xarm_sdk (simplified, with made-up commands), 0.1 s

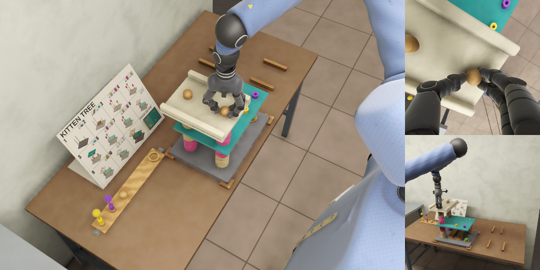R 632 -224 377, -1 0 -100, -83 -56 1, 22, tips 0 -23 176, 15 23 178, -15 21 178. Base. Camera 112 474 1501, 37 -42 -83, -76 -65 -1
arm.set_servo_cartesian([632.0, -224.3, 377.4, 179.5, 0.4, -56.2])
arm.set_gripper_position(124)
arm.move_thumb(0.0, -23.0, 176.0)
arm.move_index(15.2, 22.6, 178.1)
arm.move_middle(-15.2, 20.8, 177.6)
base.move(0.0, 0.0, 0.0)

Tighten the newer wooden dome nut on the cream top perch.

arm.set_servo_cartesian([633.0, -225.6, 378.0, 179.1, 0.1, -80.7])
arm.set_gripper_position(42)
arm.move_thumb(0.0, -17.0, 174.0)
arm.move_index(15.2, 16.6, 176.1)
arm.move_middle(-15.2, 17.8, 176.7)
